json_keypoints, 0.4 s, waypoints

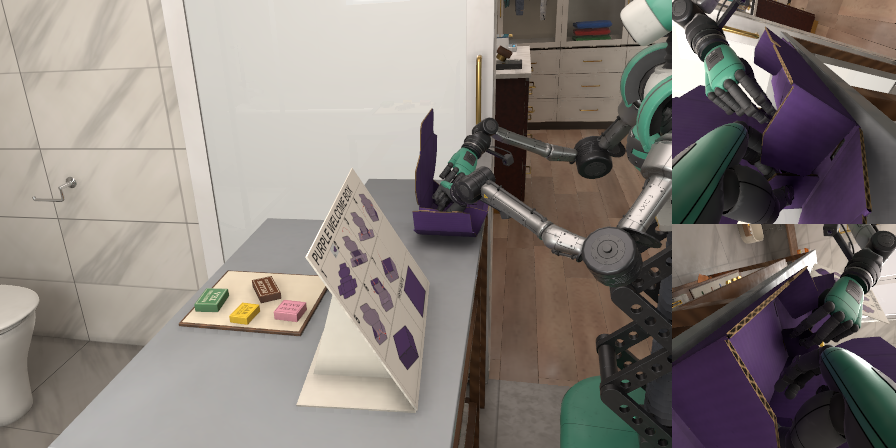R 561 -89 45, 61 18 -77, -18 98 8, 32, tips 15 25 124, 23 72 125, 7 72 125, -10 40 66, -22 39 60. L 553 67 39, 61 -12 -78, 2 99 -14, 0, tips 11 -40 123, 27 -51 125, 3 -52 124, -11 -43 56, -22 -42 51. Base. Camera 299 1531 645, 31 -87 -38, -95 -31 -8
{"right": {"points": [488.2, -110.3, 137.7, 566.0, -114.5, 42.9, 556.5, -63.8, 46.9], "thumb": [15.3, 25.4, 124.0], "index": [23.2, 72.0, 125.1], "middle": [6.5, 72.2, 124.9], "ring": [-10.1, 40.0, 66.2], "little": [-21.6, 39.2, 59.8]}, "left": {"points": [479.8, 81.6, 132.6, 552.9, 76.6, 37.1, 552.6, 56.8, 40.0], "thumb": [10.9, -40.5, 122.6], "index": [26.5, -51.3, 124.8], "middle": [3.5, -52.4, 124.2], "ring": [-10.5, -43.2, 55.9], "little": [-22.1, -41.8, 50.6]}, "base": [0.0, 0.0, 0.000]}

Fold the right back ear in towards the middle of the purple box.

{"right": {"points": [496.1, -103.1, 126.4, 585.1, -103.8, 41.8, 572.9, -53.4, 44.4], "thumb": [14.4, 24.3, 123.8], "index": [23.4, 71.9, 125.2], "middle": [6.5, 72.3, 124.8], "ring": [-10.2, 39.9, 66.3], "little": [-21.3, 39.2, 59.8]}, "left": {"points": [482.8, 81.7, 117.5, 552.9, 77.6, 19.6, 552.5, 57.8, 22.2], "thumb": [18.3, -67.0, 110.0], "index": [20.5, -38.2, 118.6], "middle": [5.0, -39.0, 117.1], "ring": [-10.7, -43.5, 55.8], "little": [-21.5, -41.4, 51.5]}}
